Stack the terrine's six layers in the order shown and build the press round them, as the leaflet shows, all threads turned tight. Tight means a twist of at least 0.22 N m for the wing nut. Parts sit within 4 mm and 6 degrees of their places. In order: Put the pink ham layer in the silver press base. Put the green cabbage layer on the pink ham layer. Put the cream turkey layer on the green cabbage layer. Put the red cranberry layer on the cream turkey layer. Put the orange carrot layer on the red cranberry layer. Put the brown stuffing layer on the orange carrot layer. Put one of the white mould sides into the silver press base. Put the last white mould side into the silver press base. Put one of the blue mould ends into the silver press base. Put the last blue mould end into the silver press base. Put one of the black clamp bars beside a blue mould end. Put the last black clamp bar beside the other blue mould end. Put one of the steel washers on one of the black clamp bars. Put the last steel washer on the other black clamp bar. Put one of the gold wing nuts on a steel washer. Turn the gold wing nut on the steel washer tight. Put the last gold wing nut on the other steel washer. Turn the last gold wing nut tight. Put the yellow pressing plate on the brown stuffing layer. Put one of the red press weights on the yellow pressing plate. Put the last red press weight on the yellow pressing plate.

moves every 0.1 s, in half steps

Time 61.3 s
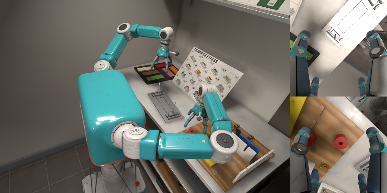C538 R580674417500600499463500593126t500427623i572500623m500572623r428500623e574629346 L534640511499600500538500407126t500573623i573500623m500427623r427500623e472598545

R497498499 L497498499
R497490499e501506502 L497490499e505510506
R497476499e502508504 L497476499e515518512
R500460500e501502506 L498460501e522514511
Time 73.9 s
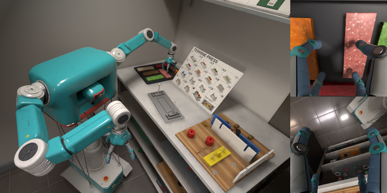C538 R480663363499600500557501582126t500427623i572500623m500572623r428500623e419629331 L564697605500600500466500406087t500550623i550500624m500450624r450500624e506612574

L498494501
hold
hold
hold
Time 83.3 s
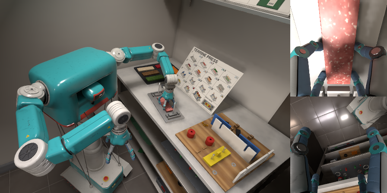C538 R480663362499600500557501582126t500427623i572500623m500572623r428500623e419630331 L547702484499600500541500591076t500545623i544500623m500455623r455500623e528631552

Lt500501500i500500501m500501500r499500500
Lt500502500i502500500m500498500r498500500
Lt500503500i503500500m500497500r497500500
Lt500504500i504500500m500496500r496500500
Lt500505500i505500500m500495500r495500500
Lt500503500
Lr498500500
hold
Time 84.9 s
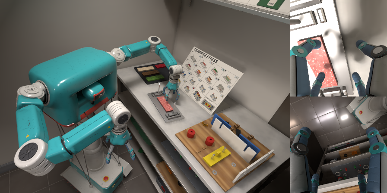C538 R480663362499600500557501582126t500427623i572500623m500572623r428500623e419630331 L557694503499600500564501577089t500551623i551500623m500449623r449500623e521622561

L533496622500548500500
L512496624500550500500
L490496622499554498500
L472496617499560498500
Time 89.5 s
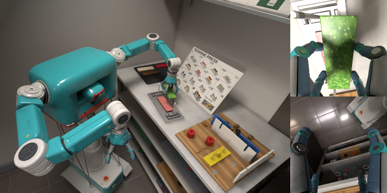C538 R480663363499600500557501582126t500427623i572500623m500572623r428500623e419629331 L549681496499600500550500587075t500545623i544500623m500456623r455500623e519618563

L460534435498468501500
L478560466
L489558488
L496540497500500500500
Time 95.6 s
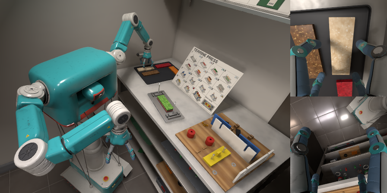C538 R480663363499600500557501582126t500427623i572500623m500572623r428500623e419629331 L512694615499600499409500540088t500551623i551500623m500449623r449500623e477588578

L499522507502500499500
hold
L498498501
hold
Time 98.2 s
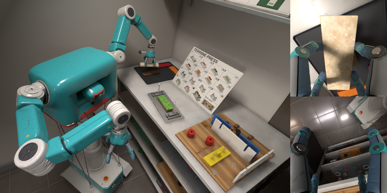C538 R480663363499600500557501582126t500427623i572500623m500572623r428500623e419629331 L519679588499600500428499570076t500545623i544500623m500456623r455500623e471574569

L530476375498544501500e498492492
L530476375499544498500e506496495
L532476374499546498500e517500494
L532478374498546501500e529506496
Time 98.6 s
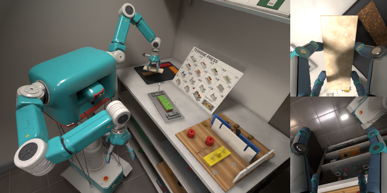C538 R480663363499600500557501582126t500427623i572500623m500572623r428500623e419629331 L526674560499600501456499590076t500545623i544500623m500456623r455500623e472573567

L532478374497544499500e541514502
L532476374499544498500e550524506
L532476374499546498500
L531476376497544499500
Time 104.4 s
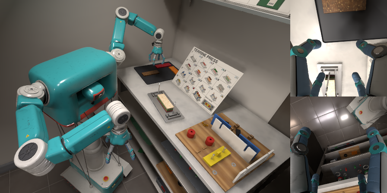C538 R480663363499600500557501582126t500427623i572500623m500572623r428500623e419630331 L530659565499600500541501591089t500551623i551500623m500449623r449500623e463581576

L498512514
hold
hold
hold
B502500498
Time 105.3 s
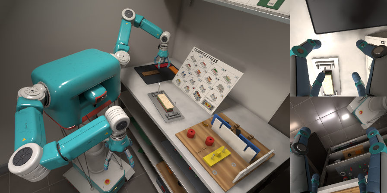C538 R480663352499600500563501578126t500427623i572500623m500572623r428500623e418630324 L544661553499600500547500588089t500551623i551500623m500449623r449500623e478582566

B555498432
B558496429
B556495435
B549495444
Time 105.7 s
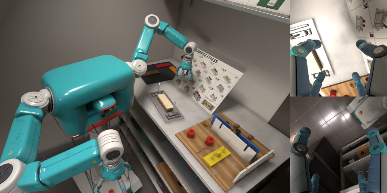C538 R476663325499600500577500563126t500427623i572500623m500572623r428500623e409630311 L580661508499600501564500577089t500551623i551500623m500449623r449500623e518582536

B539493463
B527492488
R498496505 L496496509 B512490509
B494489512
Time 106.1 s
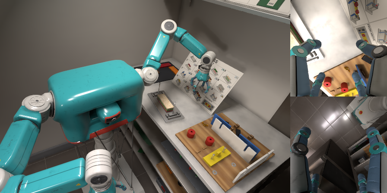C538 R474663312499600501583500556126t500427623i572500623m500572623r428500623e406630305 L594661485499600502571500570089t500551623i551500623m500449623r449500623e535582519

R496492511 B477490491
B462495456
R495498498 L498496496 B452497437
R495498498 L500498496 B446498433
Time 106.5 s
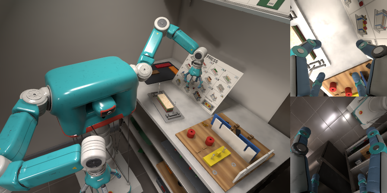C538 R463663325499600500584501555126t500427623i572500623m500572623r428500623e396630318 L586661496499600501572500569089t500551623i551500623m500449623r449500623e528582530

B444497432
B448497435
B458496441
B472496450
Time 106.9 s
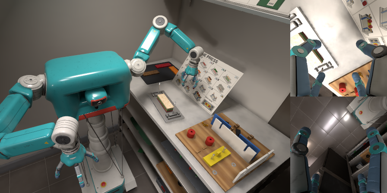C538 R439662342500600500589501545126t500427623i572500623m500572623r428500623e371630342 L581661498500600501579500561089t500551623i551500623m500449623r449500623e527582537

B486496466
R504500495 L501498497 B487497488
R506500499 L501498502 B475497515
B462497531
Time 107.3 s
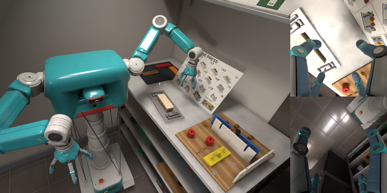C538 R434664344499600501590500543126t500427623i572500623m500572623r428500623e366630349 L579661497499600502581500559089t500551623i551500623m500449623r449500623e523582543

L492496520 B453498537
B451500543
R504502495 B456500545
R505500497 B466500537
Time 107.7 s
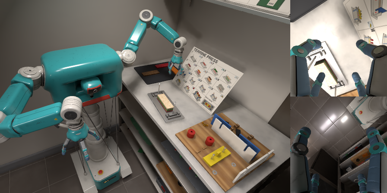C538 R439663368499600500584501555126t500427623i572500623m500572623r428500623e371630360 L561661539499600501572500569089t500551623i551500623m500449623r449500623e502582572

B481501522
hold
R504502491 L508498489
L505498493
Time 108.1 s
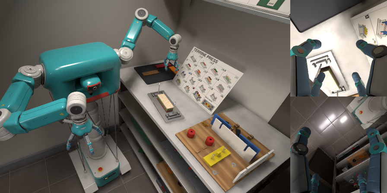C538 R441663372499600500582501557126t500427623i572500623m500572623r428500623e372630363 L557661547499600501570500572089t500551623i551500623m500449623r449500623e497582579

hold
hold
R500498500
hold
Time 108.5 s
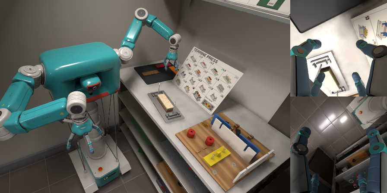C538 R440662373499600500582501558126t500427623i572500623m500572623r428500623e373630363 L556661549499600501569500572089t500551623i551500623m500449623r449500623e497582580

hold
hold
L499498503t500499500 B500500500
L506502499
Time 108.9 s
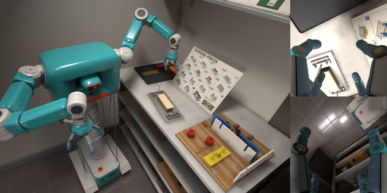C538 R441663373499600500582501558126t500427623i572500623m500572623r428500623e373630363 L556661549499600501569500572089t500551623i551500623m500449623r449500623e497582580

L511512499500502500500
L521546501500510500500
L530582501500518500500
L532608506500522500500
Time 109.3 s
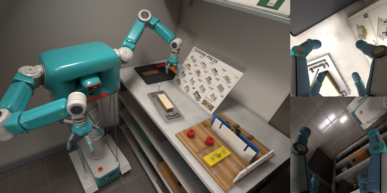C538 R441663373499600500582500558126t500427623i572500623m500572623r428500623e373630363 L561671549499600501574500567088t500551623i551500623m500449623r449500623e504585578

L524612517500524500500
L495590543500532500500
L466560569500542500500e489508514
L443530587499552498500e455494527
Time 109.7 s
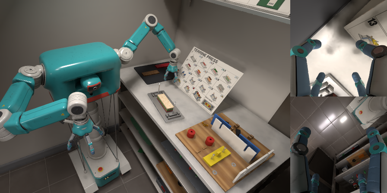C538 R441663373499600500582501558126t500427623i572500623m500572623r428500623e373630363 L562690555499600501586501551088t500551623i551500623m500449623r449500623e510589578

L432508591499558498500e436486528
L434494583500552500500e432486525
L442488572501542502500e442482514
L447488567499538503500e469462484
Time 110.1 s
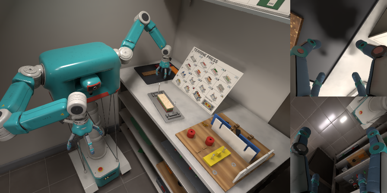C538 R441663373499600500582501558126t500427623i572500623m500572623r428500623e373630363 L547692575499600500599500512088t500551623i551500623m500449623r449500623e497586583

L450488570498540501500e499448458
L455488575500542500500e514452453
L461488583502544499500e513472469
L469490599500544500500e499498498
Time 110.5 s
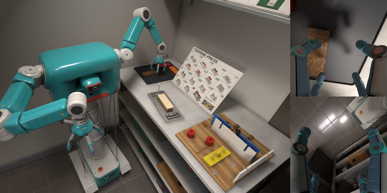C538 R441663373499600500582501558126t500427623i572500623m500572623r428500623e373629363 L537689591499600501598501482088t500551623i551500623m500449623r449500623e497577575

L483494612498536501500e497522521
L510502616498522501500e523540524
L537508613e558554518
L561516606e576572513
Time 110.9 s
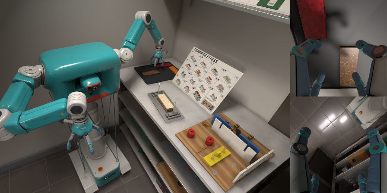C538 R441663373499600500582500558126t500427623i572500623m500572623r428500623e373630363 L538690616499600500594501466088t500551623i551500623m500449623r449500623e502585579

L568514589500500500500e582580503
L552508554e590564474
L532504531e586548458
L519506524e570550465
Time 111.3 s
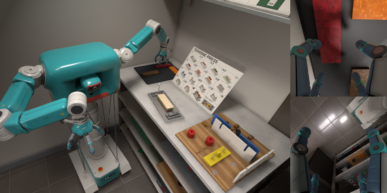C538 R441663373499600500582501558126t500427623i572500623m500572623r428500623e373630363 L549692629498600500594501465088t500551623i551500623m500449623r449500623e521599576

L517506525e550552479
L517508525
L518504522
L518508518
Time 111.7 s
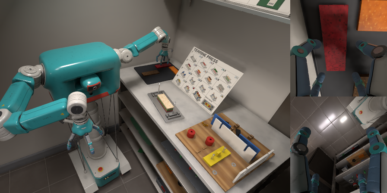C538 R441663373499600500582501558126t500427623i572500623m500572623r428500623e373629363 L552694634499600500594501465088t500551623i551500623m500449623r449500623e530610573

L515518517499500498500
L511524512
L504514507
hold
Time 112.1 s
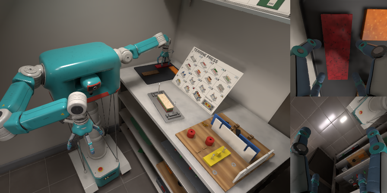C538 R441663373499600500582501558126t500427623i572500623m500572623r428500623e373630363 L555698637499600500594501465088t500551623i551500623m500449623r449500623e531619573

hold
hold
L501510506e495508507
L502520508502498499500e495514512
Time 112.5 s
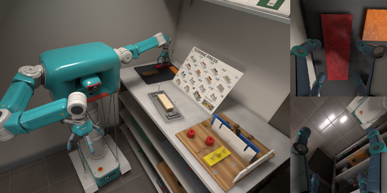C538 R441663373499600500582501558126t500427623i572500623m500572623r428500623e373630363 L555698637500600500594500465088t500551623i551500623m500449623r449500623e531620574

L501526506
L501524502t500496500i496500500m500504500r504500500
L500514500t500497500i495500500m500506500r505500500
Li497500500m500503500r503500500
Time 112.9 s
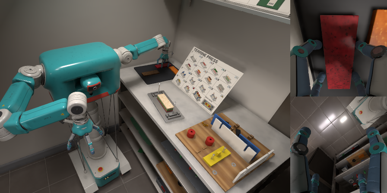C538 R441663373499600500582501558126t500427623i572500623m500572623r428500623e373630363 L555703638500600501594500466083t500548623i548500623m500452623r452500623e531623575

Lt500498500i496500500m500504500r504500500
Lt500496500i493500500m500507500r508500500
Lt500496500
L498496501t500495500i492500500m500508500r508500500
L498482501i493500499r507500499
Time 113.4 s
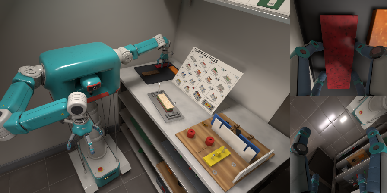C538 R441663373499600500582501558126t500427623i572500623m500572623r428500623e373630363 L555703638500600501594500466077t500546623i544500623m500456623r455500623e531623575

L501462502i494500499
L501438502e489452501
L500420500
L500396500
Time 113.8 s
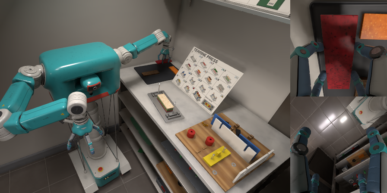C538 R441663373499600500582501558126t500427623i572500623m500572623r428500623e373630363 L555689638500600501594500466076t500546623i544500623m500456623r455500623e529614574

L499382498
L501372497
L503370492500502500500
L509374473500506500500
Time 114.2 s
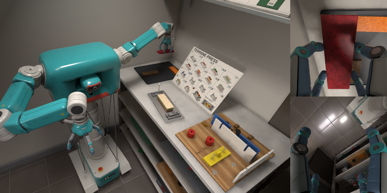C538 R441663373499600500582501558126t500427623i572500623m500572623r428500623e373630363 L556662636500600501594500465076t500546623i544500623m500456623r455500623e527601571

L518386451500512500500
L530418422500524500500e486424446
L540452397501536502500
L546478383501540502500
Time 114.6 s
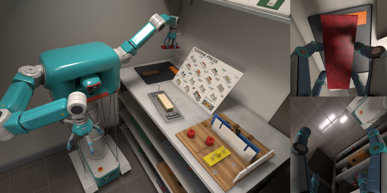C538 R441663373499600500582501558126t500427623i572500623m500572623r428500623e373629363 L563647618500600502585501447076t500546623i544500623m500456623r455500623e524585560

L543490377498538501500
L532494374498536501500
L522496379498532501500
L510496414498522501500e466464481
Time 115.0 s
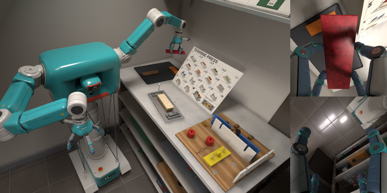C538 R441663373499600500582501558126t500427623i572500623m500572623r428500623e373629363 L570647592499600501569502428076t500546623i544500623m500456623r455500623e520573546

L502496456499512498500e455474527
L496496479497506499500e448484560
L495494482498506501500e442496581
L501494479500506500500e449508580
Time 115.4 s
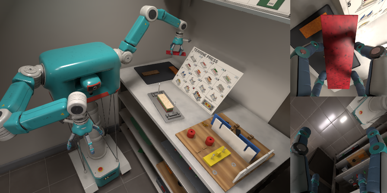C538 R441663373499600500582501558126t500427623i572500623m500572623r428500623e373629363 L570647586499600500565501424076t500546623i544500623m500456623r455500623e509570556

L501496479501506497500e461516565
L499496480502506499500e471516548
L498496479500506500500e480514535
L500496478500506500500e487512527
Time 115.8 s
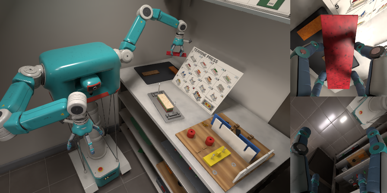C538 R441663373499600500582501558126t500427623i572500623m500572623r428500623e373630363 L570647581500600500561500421076t500546623i544500623m500456623r455500623e502573567

L500496478500506500500i496501500m499505500r506501500e490510521
L496496466500510500500i496501500m499505500r507501500e488514524
L490496436500524500500i496501500m499506499r507501500e483520533
L486494406500536500500e486516525
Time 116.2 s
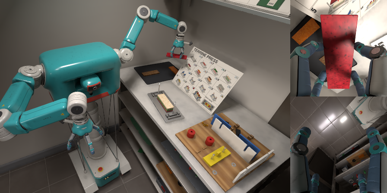C538 R441663373499600500582501558126t500427623i572500623m500572623r428500623e373630363 L569646570500600501550501413076t500545623i544500623m500456623r456500623e499576573

L479494387500542500500t500496499i495501499m499506499r506501499e495510512
L471496378500544500500i495501499m499505499r506501499e502510508
L466496376498544501500i495501499m499505499r507501499e514520513
L463496378498542501500t500496500i495501500m499505500r507501500e525522510
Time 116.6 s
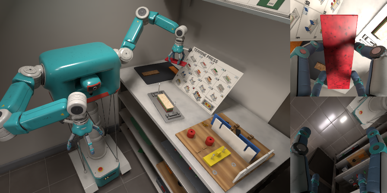C538 R441663373499600500582501558126t500427623i572500623m500572623r428500623e373630363 L563646543500600501519501402076t500545623i544500623m500456623r456500623e499579576

L460496377500540500500i495501500m499506500r506501500
L459496375500540500500i495501500m499506500r506501500
L457496376498540501500i495501500m499506499r507501499
L458496378498540501500
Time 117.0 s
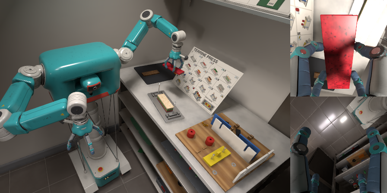C538 R441663373499600500582501558126t500427623i572500623m500572623r428500623e373630363 L554646516500600501489501401076t500545623i544500623m500456623r456500623e509582573

L459504380498540501500
L460516381498542501500i495501500m499505500r506501500
L466548403498534501500i495501500m499505500r506501500
L476584427498522501500i495501500m499505500r506501500
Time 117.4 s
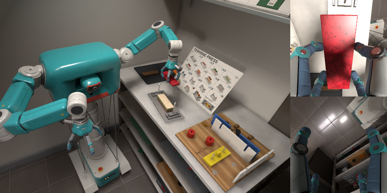C538 R441663372499600500582501558126t500427623i572500623m500572623r428500623e373630363 L547651495500600501464501407076t500545623i544500623m500456623r456500623e529596565

L485608458i495501499m499506499r507501499
L494618483
L498610496
L498596501i495501500m499505500r506501500
